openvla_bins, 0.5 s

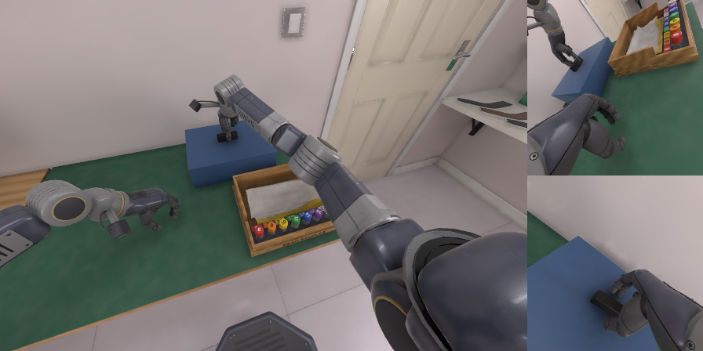R -142 -163 744, 0 69 72, -31 -69 66, 43, tips 15 18 124, 24 76 125, 6 77 125, -10 40 66, -21 39 59. L -278 127 542, 1 69 72, -55 61 -57, 31, tips 15 -24 124, 24 -70 125, 7 -70 126, -10 -41 66, -21 -39 60. Base. Camera 553, 0 -69 -72

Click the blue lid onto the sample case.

129 134 134 129 128 128 117 128 128 128 128 128 128 128 128 128 128 128 128 128 128 128 128 128 128 128 128 128 83 128 128 128 128 128 128 128 128 128 128 128 128 128 128 128 128 128 128
